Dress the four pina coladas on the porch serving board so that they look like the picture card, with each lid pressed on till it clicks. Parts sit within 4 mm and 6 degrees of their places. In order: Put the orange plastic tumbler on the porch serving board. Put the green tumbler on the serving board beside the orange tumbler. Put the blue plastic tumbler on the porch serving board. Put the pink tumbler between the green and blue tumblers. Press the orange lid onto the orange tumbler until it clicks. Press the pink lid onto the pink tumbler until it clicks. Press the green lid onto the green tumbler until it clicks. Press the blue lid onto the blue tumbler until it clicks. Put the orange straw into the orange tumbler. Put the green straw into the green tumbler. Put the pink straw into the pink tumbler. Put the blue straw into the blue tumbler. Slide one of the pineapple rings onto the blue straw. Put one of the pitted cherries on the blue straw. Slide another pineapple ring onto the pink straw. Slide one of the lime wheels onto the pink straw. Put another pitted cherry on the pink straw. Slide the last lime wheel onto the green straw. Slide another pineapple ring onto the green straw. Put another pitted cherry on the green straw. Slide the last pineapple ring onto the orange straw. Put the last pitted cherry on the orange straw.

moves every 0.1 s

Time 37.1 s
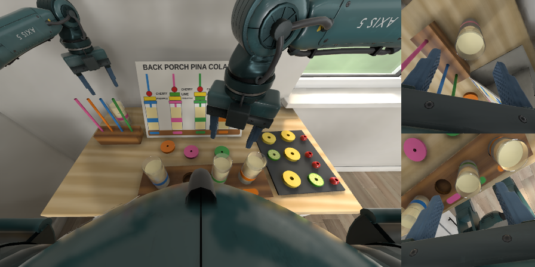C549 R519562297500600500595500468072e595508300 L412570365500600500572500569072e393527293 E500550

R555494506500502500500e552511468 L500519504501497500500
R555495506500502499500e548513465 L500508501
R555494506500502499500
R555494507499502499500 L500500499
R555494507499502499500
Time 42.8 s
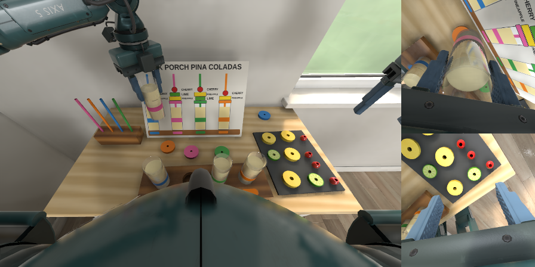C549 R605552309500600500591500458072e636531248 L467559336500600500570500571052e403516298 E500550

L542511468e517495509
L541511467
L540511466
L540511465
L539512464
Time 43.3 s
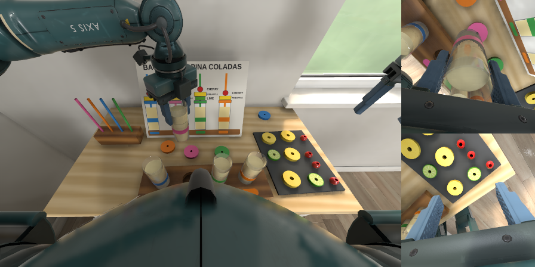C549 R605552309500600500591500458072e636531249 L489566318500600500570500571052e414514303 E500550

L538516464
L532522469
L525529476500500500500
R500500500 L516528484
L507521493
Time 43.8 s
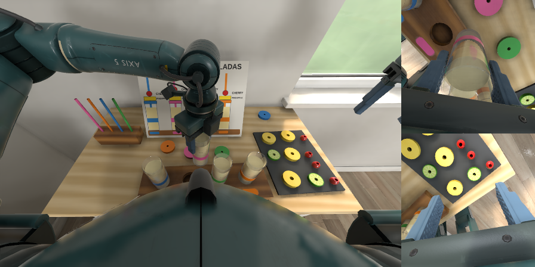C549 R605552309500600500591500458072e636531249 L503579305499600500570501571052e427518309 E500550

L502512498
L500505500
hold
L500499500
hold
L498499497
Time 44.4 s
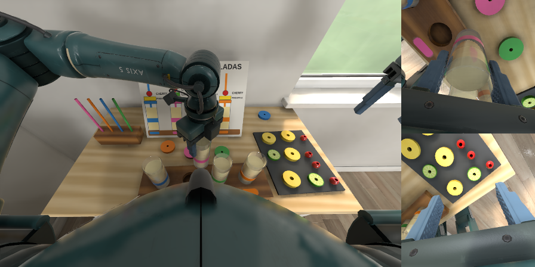C549 R605552309500600500591500458072e636531248 L503581305500600500570501571052e428520310 E500550

L494500492
L489502485
L484503478e486497496
L483503476e487496495
L486504480e490497496
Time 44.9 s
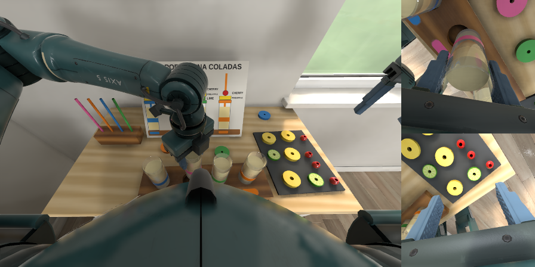C549 R605552309500600500591500458072e636530249 L496583295500600500570500571052e423518308 E500550

L491506487e495500498
L495508494500500500500e497504500
L498511498
L500513499
L500514499
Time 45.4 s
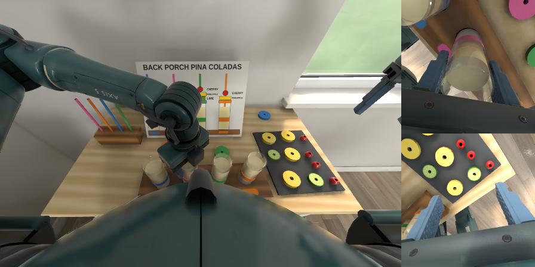C549 R605552309500600500591500458072e636531248 L494589292500600500570500571052e421521308 E500550

L500513500
L500509500
hold
hold
L500501500500500500520
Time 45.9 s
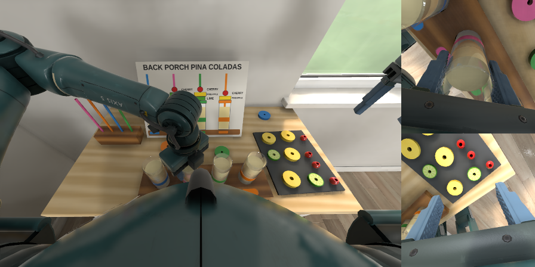C549 R605552309500600500591500458072e636531248 L494592292500600500570500571053e422524309 E500550

hold
hold
hold
L500499500
L500493500
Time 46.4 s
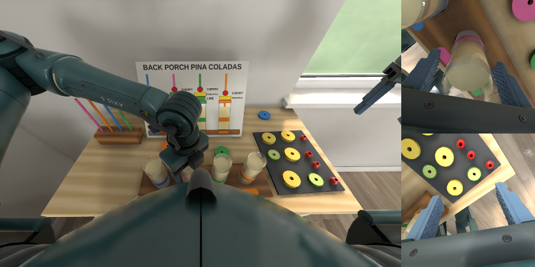C549 R605552309500600500591500458072e636531248 L494592292500600500570500571072e422524309 E500550

L500485500
L500474500
L499464501500501500500
L495464508500503500500
L488471517500504500505
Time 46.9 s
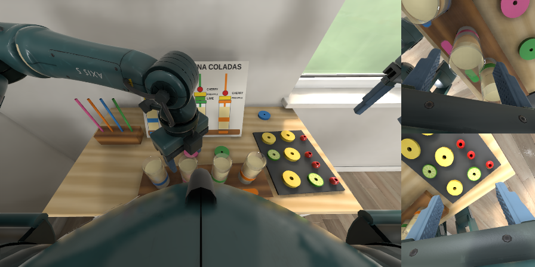C549 R605552309500600500591500458072e636531249 L492576295500600500572500569072e419517306 E500550

L479483529500505500500
L473494539500507500500e473505488
L471504544500508501497e473509489
L470511543500508501500e476513490
L472521541500509500500e480517492
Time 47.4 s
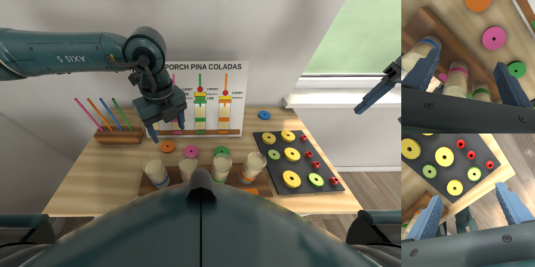C549 R605552309500600500591500458072e636531248 L478576316500600500581500559074e405520300 E500550

L474530538500510500500
L479539531500509500500
L484544523500508500500
L490546515501507500500
L494543508501506501500
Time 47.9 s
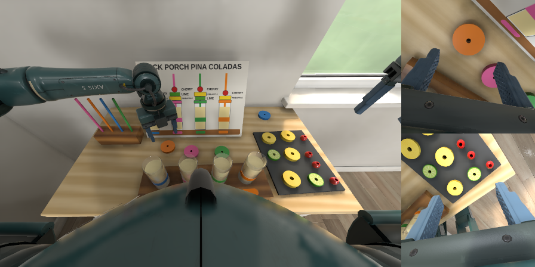C549 R605552309500600500591500458072e636531248 L469598329500600500589500546074e400532299 E500550

L498532503501504500500
L500520501500503500500
L500509500500501500500
hold
hold
hold
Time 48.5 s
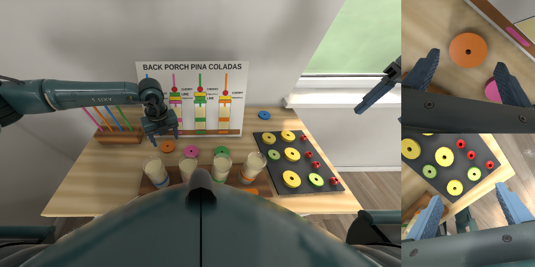C549 R605552309500600500591500458072e636531249 L469605329500600500590500543074e401536300 E500550

hold
L500505500
L500511500
L500518500
L500521500
L500519500
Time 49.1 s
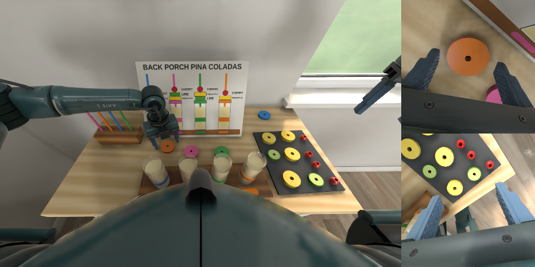C549 R605552309500600500591500458072e636531249 L469612329500600500590500543074e402540300 E500550

L500514500e502504501
Le501498501
L500502500
hold
hold
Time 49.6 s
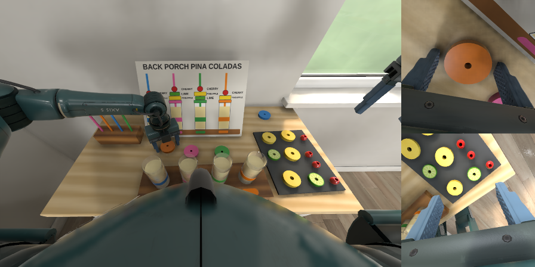C549 R605552309500600500591500458072e636530249 L469616329500600500590500543074e402540300 E500550

L500499500500500500474
hold
hold
hold
hold
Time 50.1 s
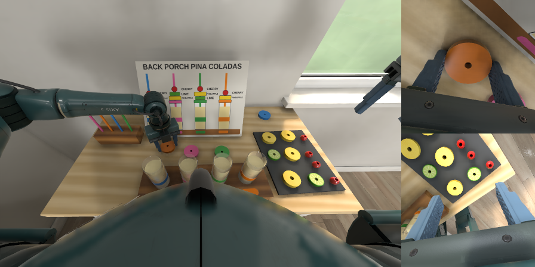C549 R605552309500600500591500458072e636530249 L469616329500600500590500543058e402540300 E500550

hold
L500499500
L500495500
L501488500
L508477502
L517469504
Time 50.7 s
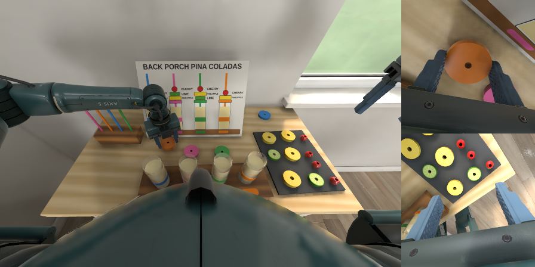C549 R605552309500600500591500458072e636531249 L471608330500600500590500543058e403538301 E500550

L530470507
L540475508
L547479509
L549482507
L550483503
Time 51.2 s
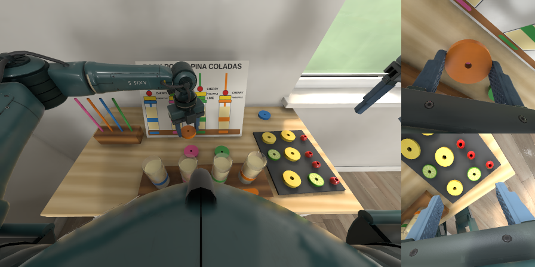C549 R605552309500600500591500458072e636530249 L494596334499600499590501543058e420533309 E500550

L550483499
L549483495
L548482491
L546482486
L545483482
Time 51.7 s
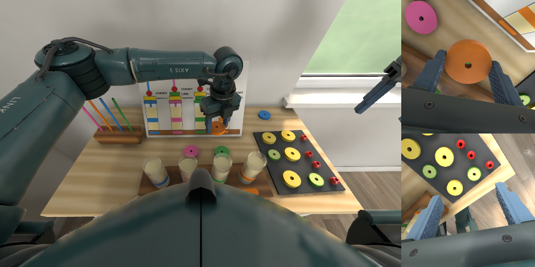C549 R605552309500600500591500458072e636530249 L520587329500600500590500543058e444529313 E500550

L544483478
L543483476
L542483473
L539484470
L534485471
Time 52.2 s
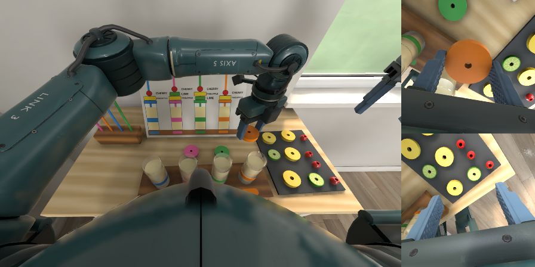C549 R605552309500600500591500458072e636530249 L542578315499600500590501543058e465524310 E500550

L529487474
L521491481
L513494488
L506497494
hold
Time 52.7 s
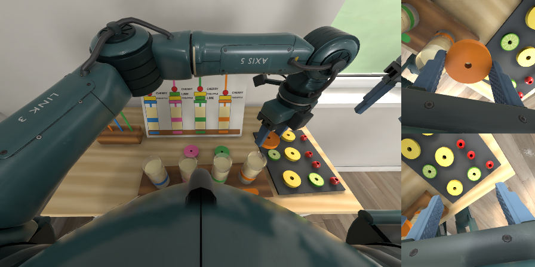C549 R605552309500600500591500458072e636530249 L550574307500600500590500543058e475522306 E500550

hold
hold
L495501495
L491501488
L486501479
L482502474
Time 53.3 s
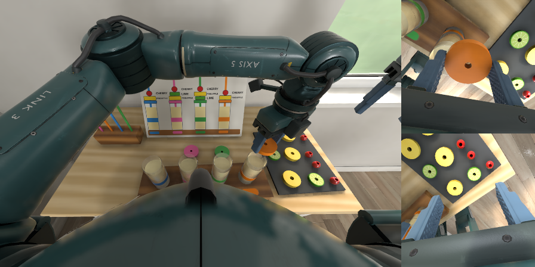C549 R605552309500600500591500458072e636531249 L547575302500600500590500543058e471521308 E500550

L484503478
L489504485500500500500
L495507492
L498510497
L500510499
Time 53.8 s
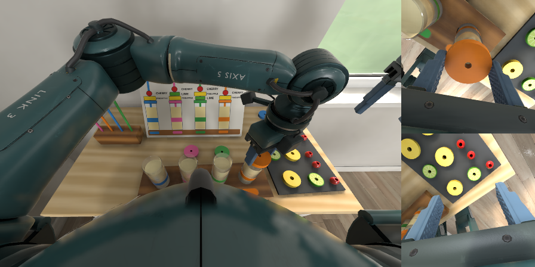C549 R605552309500600500591500458072e636531249 L541578295500600500590500543058e467522309 E500550

L500509500e502501500
L500506500
hold
hold
hold
L501503501
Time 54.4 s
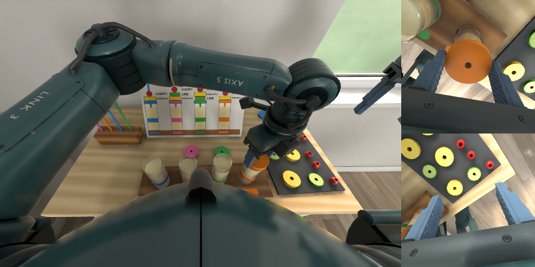C549 R605552309500600500591500458072e636531248 L541581295500600500590500543058e467523309 E500550

L500507501
L500506500
hold
hold
L500500501
L500495501
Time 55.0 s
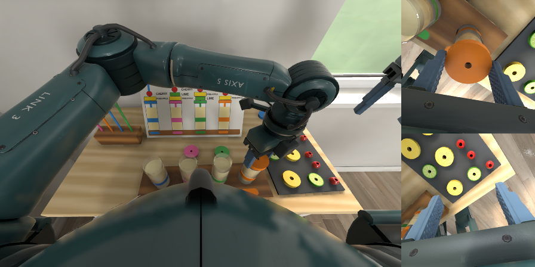C549 R605552309500600500591500458072e636531248 L541581295500600500590500543058e467523309 E500550

hold
L500496500
hold
hold
L500502500
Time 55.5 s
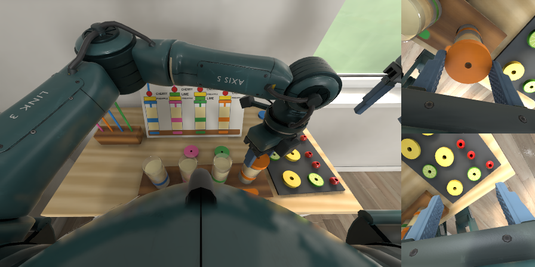C549 R605552309500600500591500458072e636531248 L541580295500600500590500543058e467523309 E500550

L500504500
hold
hold
hold
L500500500500500500516
hold
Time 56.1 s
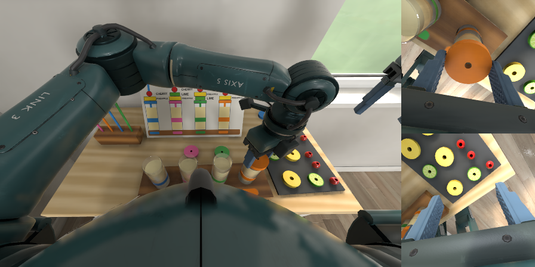C549 R605552309500600500591500458072e636531249 L541581295500600500590500543062e467523309 E500550

hold
hold
L500497500
L500491500
L497483502
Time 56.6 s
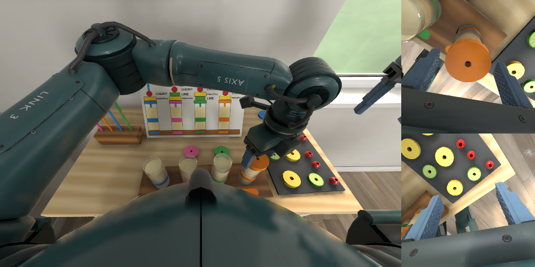C549 R605552309500600500591500458072e636531248 L541580295500600500590500543074e467522309 E500550

L492476505
L482478510
L470488518
L461499523
L456509526
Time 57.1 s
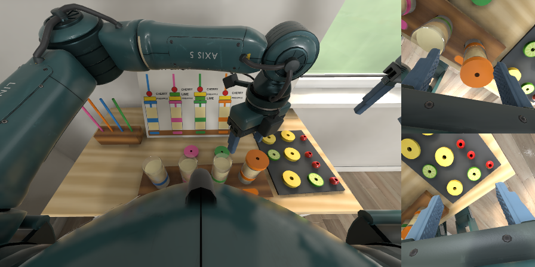C549 R605552309500600500591500458072e636531248 L529572302500600500590500543074e454519311 E500550

L456516526
L457519526
L459522524
L460526523
L463531522
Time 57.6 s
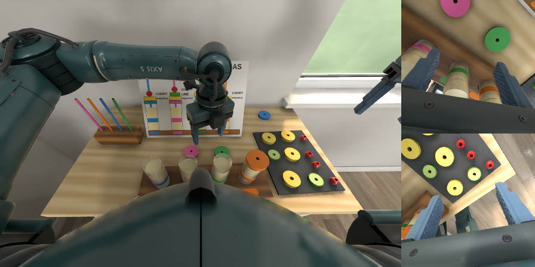C549 R605552309500600500591500458072e636531248 L507582316500600500590500543074e431526312 E500550

L466536520
L472539516
L481540511
L489534507
L495524503e497509499
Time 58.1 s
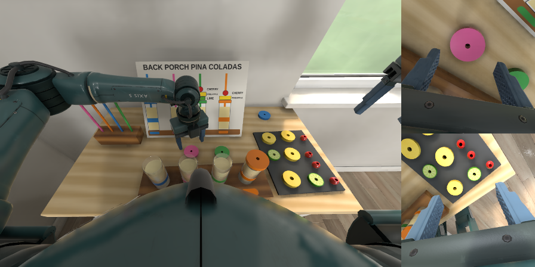C549 R605552309500600500591500458072e636531248 L494602323500600500590500543074e420537309 E500550

L499513501e500503500
hold
hold
hold
hold
L500505499
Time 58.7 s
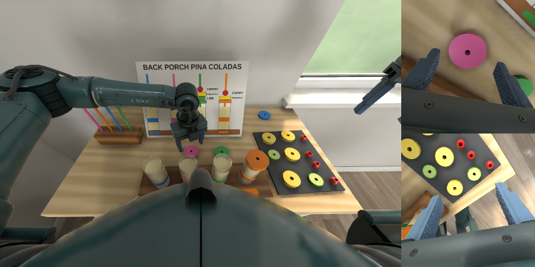C549 R605552309500600500591500458072e636531249 L494606323500600500590500543074e420538309 E500550

L500511499
L500518499
L500521500
L500519499
L500514500
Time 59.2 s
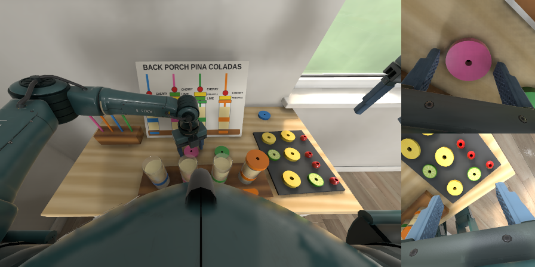C549 R605552309500600500591500458072e636531248 L494615323500600500590500543074e421543309 E500550

L500507500
hold
hold
L500500500500500500475
hold
hold
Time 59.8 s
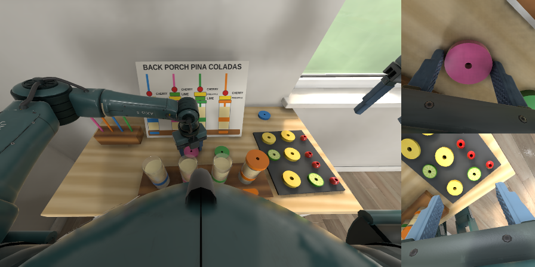C549 R605552309500600500591500458072e636531249 L494616323500600500590500543060e421544309 E500550

hold
hold
hold
L500499500
L500493500
L500485500
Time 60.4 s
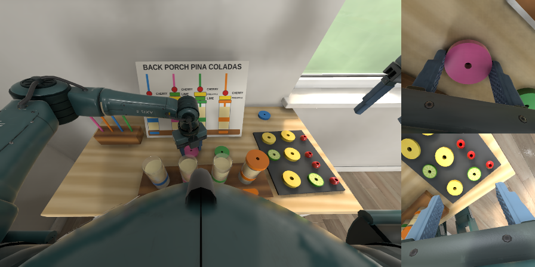C549 R605552309500600500591500458072e636531248 L494614323500600500590500543059e421543309 E500550

L501472499
L502461497
L504453492
L506450487
L510450481
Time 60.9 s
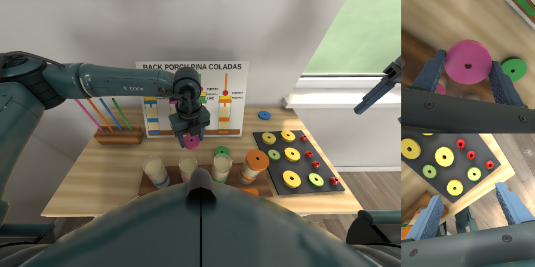C549 R605552309500600500591500458072e636531249 L496591319500600500590500543059e420533309 E500550

L513454476
L515462472e513475501
L514470471
L511480477
L507489486
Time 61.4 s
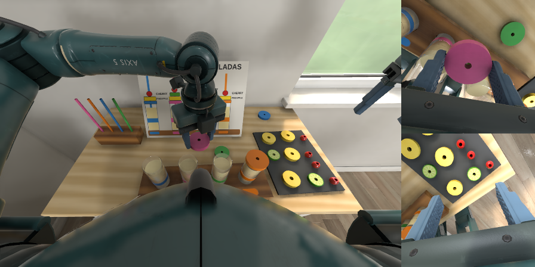C549 R605552309500600500591500458072e636531249 L502575305500600500590500543059e426521310 E500550

L504495494
L501499498
hold
hold
L496501495
L492501488
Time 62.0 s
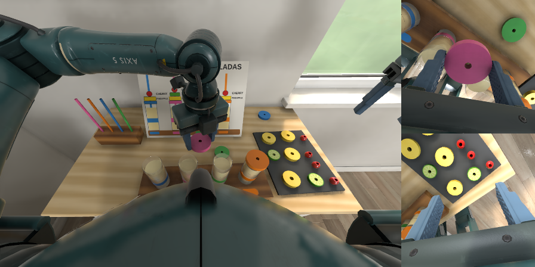C549 R605552309500600500591500458072e636531248 L502574303500600500590500543059e427521310 E500550

L486502479
L482503474
L484504478
L490504485
L495507492
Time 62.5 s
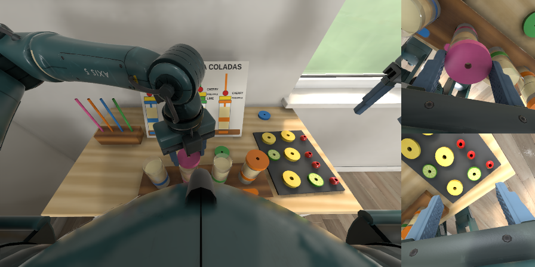C549 R605552309500600500591500458072e636531249 L495576293500600500590500543059e421521308 E500550

L498510497
L499511500
L500510500
hold
hold
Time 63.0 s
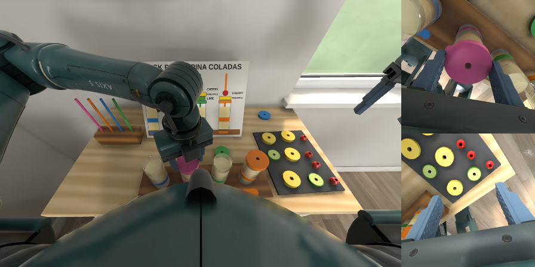C549 R605552309500600500591500458072e636531248 L494581292500600500590500543059e421524308 E500550

L500500500
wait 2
L500502500
L500504500
L500505500
L500506500
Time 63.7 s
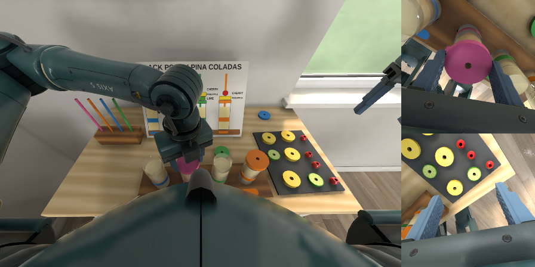C549 R605552309500600500591500458072e636531249 L494582292500600500590500543059e421524309 E500550

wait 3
L500503500
L500500500
L500497500
L500494500
hold
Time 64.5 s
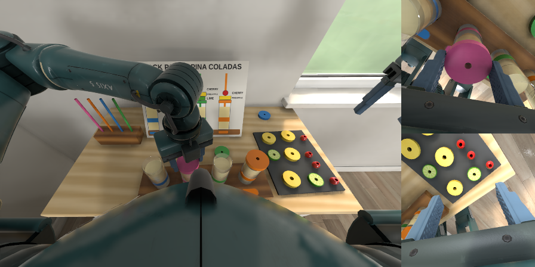C549 R605552309500600500591500458072e636531248 L494581292500600499590500543059e421524308 E500550

hold
hold
L500502500
L500505500
hold
